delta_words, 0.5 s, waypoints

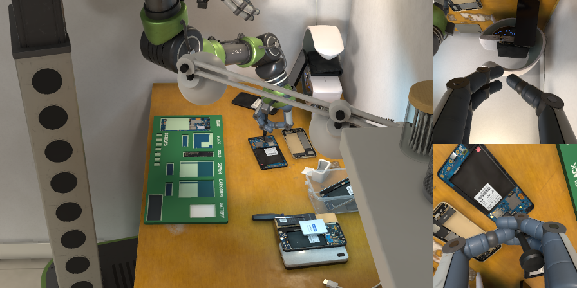R 149 1008 1463, -14 99 6, -89 -15 44, 0, tips 0 4 125, 12 -2 128, -12 3 128. L 99 752 1655, 77 64 -8, 8 4 100, 4, tips 0 11 146, 12 -10 147, -12 -10 147. Base. Camera 1054, 0 58 81, 100 0 0

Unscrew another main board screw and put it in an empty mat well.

R left 1 down 1 away 15 ccw 58 tipright 1t500514487i500485490m500488492 L right 0 open 1t500501501i500500500m500500500 B500500500
